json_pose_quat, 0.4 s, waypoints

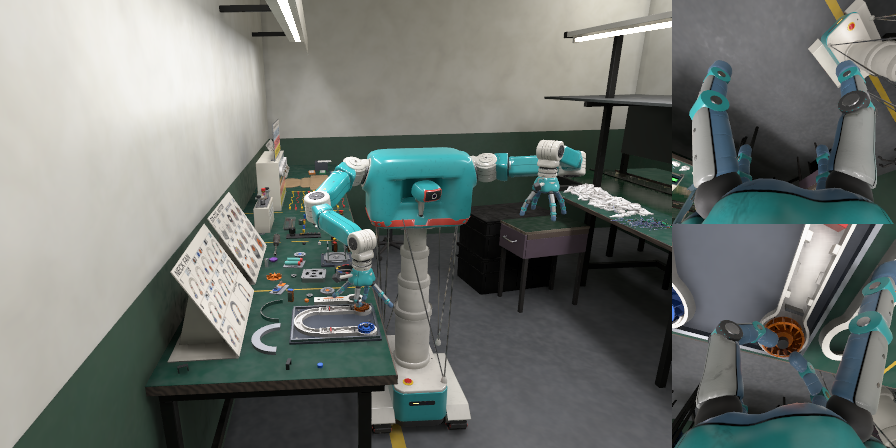R 565 -290 835, -1 -1 -100, -91 42 1, 21, tips 0 -18 111, 96 0 109, 0 17 111, -96 0 108. L 394 359 1071, 0 0 -100, 0 -100 0, 126, tips 0 73 123, 73 0 123, 0 -73 123, -73 0 123. Base. Camera 1888 -414 1516, -95 3 -30, 4 100 -2
{"right": {"position": [0.565, -0.290, 0.835], "rotation": [0.006, 0.537, -0.844, -0.001], "gripper": 0.021, "thumb": [0.000, -0.018, 0.111], "index": [0.096, 0.000, 0.109], "middle": [0.000, 0.017, 0.111], "ring": [-0.096, 0.000, 0.108]}, "left": {"position": [0.394, 0.359, 1.071], "rotation": [0.000, -1.000, -0.001, 0.001], "gripper": 0.126, "thumb": [0.000, 0.073, 0.123], "index": [0.073, 0.000, 0.123], "middle": [0.000, -0.073, 0.123], "ring": [-0.073, 0.000, 0.123]}, "base": [0.000, 0.000, 0.000]}

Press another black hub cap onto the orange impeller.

{"right": {"position": [0.564, -0.291, 0.859], "rotation": [0.003, 0.537, -0.844, 0.001], "index": [0.096, 0.000, 0.108], "middle": [0.000, 0.016, 0.111], "ring": [-0.096, 0.000, 0.109]}}
